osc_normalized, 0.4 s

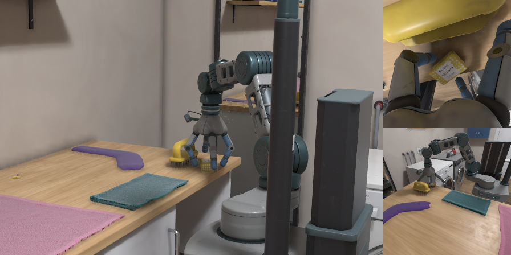R 350 -444 24, 0 1 -100, -87 -49 0, 71, tips 0 -46 157, 123 0 139, 0 44 157, -123 0 139. Camera -420 1443 515, 40 -90 -18, -91 -41 2

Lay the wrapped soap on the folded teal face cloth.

[-0.003, 0.001, 0.000, 0.000, 0.000, 0.000, 0.22, 0.000, 0.033, -0.002, 0.000, 0.000, 0.000, 0.000, -0.039, -0.003, 0.000, 0.000, 0.000]
